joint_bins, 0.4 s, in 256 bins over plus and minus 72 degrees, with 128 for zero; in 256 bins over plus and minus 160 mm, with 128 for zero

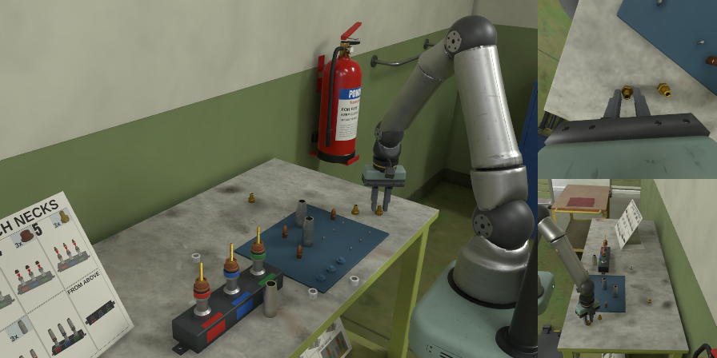R joints 29 22 0 125 0 33 -158, 397 -195 846, 0 0 -100, 78 63 0, 22. Torso joints 461. Base. Camera -137 1035 1525, 55 -72 -42, -79 -61 2

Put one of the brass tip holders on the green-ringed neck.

127 126 128 128 128 130 128 1 128 128 128 128
